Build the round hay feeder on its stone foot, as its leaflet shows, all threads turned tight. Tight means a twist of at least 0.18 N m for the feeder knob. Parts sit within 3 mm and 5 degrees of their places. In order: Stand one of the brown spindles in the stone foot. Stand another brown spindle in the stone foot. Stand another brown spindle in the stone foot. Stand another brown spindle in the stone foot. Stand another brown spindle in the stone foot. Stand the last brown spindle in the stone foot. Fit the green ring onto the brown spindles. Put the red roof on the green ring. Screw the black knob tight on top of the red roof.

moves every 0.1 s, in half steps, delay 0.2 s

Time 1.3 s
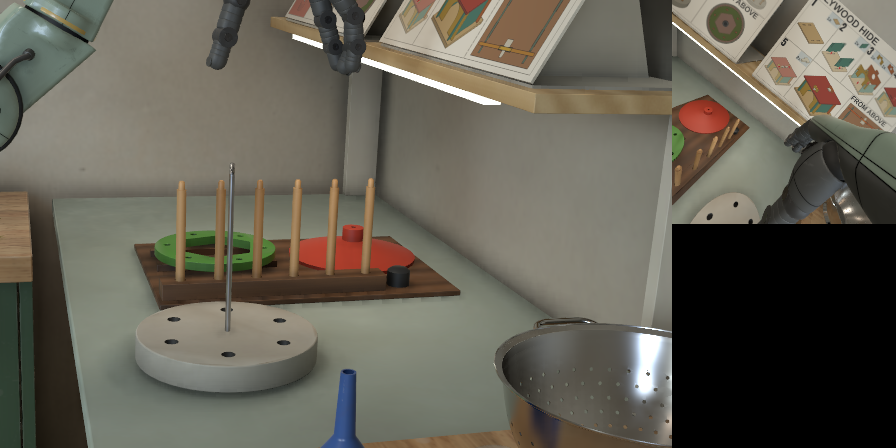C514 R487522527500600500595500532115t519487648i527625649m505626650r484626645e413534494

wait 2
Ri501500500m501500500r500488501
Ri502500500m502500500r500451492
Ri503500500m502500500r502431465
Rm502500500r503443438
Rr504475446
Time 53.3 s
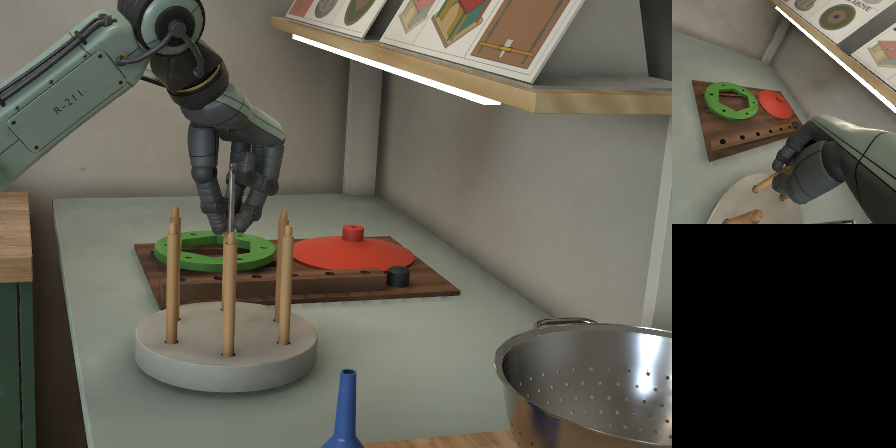C514 R474569531500600500562500578004t520544649i531567650m508567650r487551569e389556482

Rt500496500i499506500r500498505
Ri500504500m500503500r500498507
Rt500501500r500499507
R500490500t500498500i500502500m500502500r500500505
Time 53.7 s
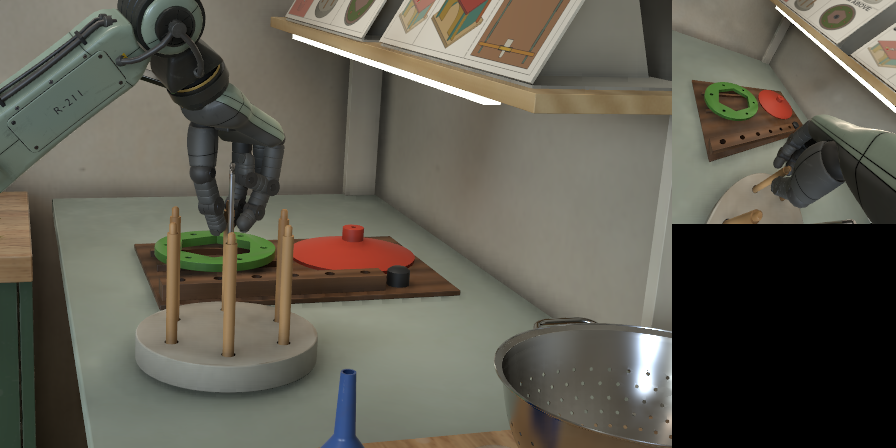C514 R474569531500600500562500578014t519539649i530573650m508573650r487549574e389556482

R500474500t500494500i500505500m500506500r500500503
R501458504t500491500i500508500m500509500r500500502
R501448511t500490500i500510500m500510500
R501462532500502500500t500490500i500510500m500510500
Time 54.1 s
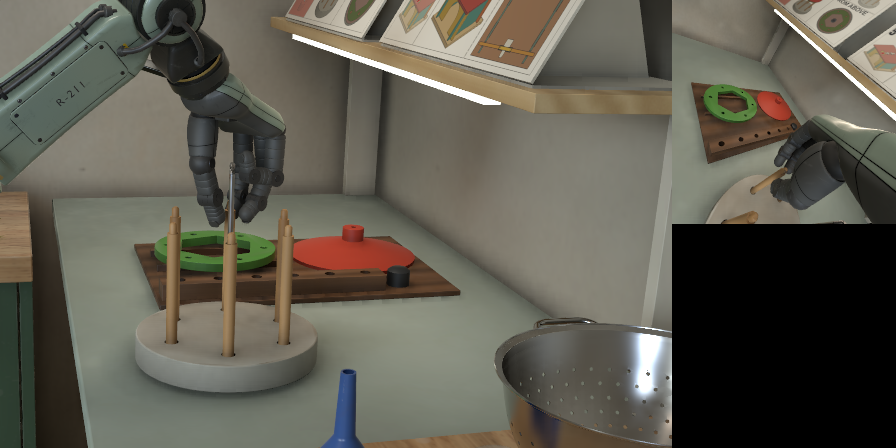C514 R474563532500600500562500578025t519534649i531578650m508578650r487549579e392555483

R502496559499506502500
R503522582499510502500
R505532597500512500500
R505536604501512498500
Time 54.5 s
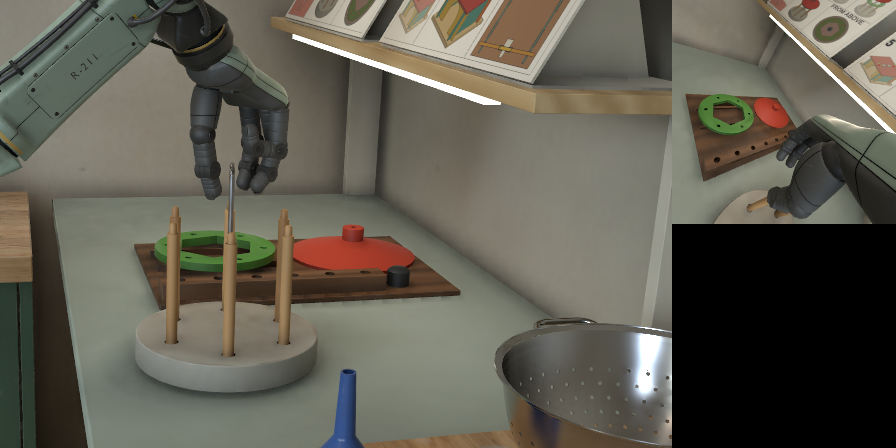C514 R474561543499600500565501576044t519525649i531588650m508588650r487549579e394552489

R505536604501512498500
R504538603501512498500
R505538604501512498500
R505538604502512499500
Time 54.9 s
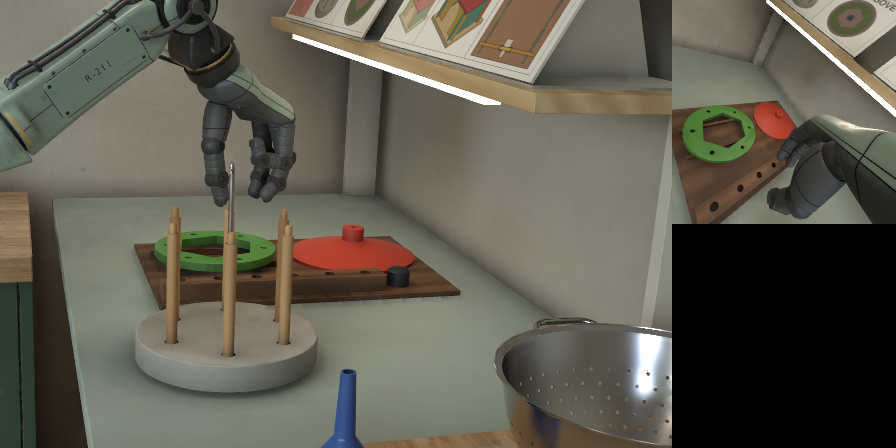C514 R476569566499600499572501569044t519525649i531588650m508588650r487549579e393549500

R505536606503512497500
R504536603501512496500
R504536601501512498500
R504534593502512499500
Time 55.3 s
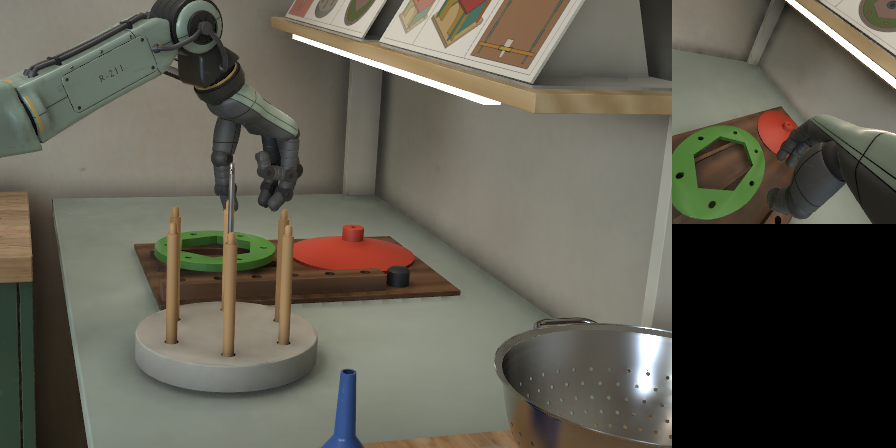C514 R477577589499600499578501563044t519525649i531588650m508588650r487549579e394542512

R504530580503510497500
R505528570501508496500
R503530547
R501532525502502499500
